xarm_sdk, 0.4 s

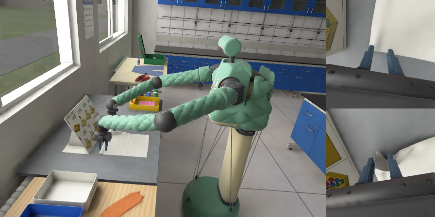R 917 59 42, 0 0 -100, -100 0 0, 30. L 917 326 40, 0 -1 -100, -100 -1 0, 30. Base. Camera 544 1641 978, -1 -91 -42, -100 -2 8
right.set_servo_cartesian([916.7, 58.9, 42.4, 179.9, 0.3, -89.8])
right.set_gripper_position(233)
left.set_servo_cartesian([917.0, 325.7, 40.1, 179.9, -0.3, -89.5])
left.set_gripper_position(236)
base.move(0.0, 0.0, 0.0)

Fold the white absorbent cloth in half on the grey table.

right.set_servo_cartesian([869.0, 108.0, 108.2, 179.9, 0.2, -106.7])
left.set_servo_cartesian([918.9, 326.7, 85.3, 179.9, 0.2, -108.9])
base.move(0.1, 0.0, 0.0)
